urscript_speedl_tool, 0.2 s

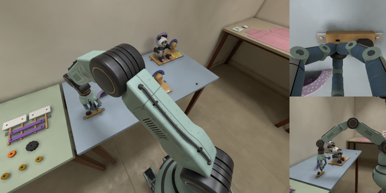R -313 609 387, 0 100 0, -100 0 0, 8, tips 0 -11 144, 7 2 143, -15 8 147. Base. Head -31 52. Camera 675, 0 79 62, 100 0 0

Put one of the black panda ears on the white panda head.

speedl(in_tool([-0.005, -0.005, -0.010, 0.00, 0.00, 0.00]), a=5)
rq_move(255)
set_thumb([0.000, 0.000, 0.000])
set_index([0.000, 0.000, 0.000])
set_middle([0.000, 0.000, 0.000])
set_base([0.000, 0.000, 0.00])
set_head([0.00, 0.00])
